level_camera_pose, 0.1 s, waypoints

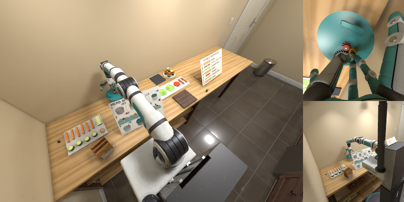R -366 746 745, -3 100 3, -2 -3 100, 0, tips 0 -6 147, 108 -35 133, 7 4 149, -5 3 150, -109 -36 133. Base. Camera 1740, 0 79 62, 100 0 0
R408687436497600503498497600000t500500500i500500500m500500500r500500500l500500500 B500500500

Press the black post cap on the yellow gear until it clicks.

R408689436497600503498497600030t500527478i492503506m479477479r521475478l508503506
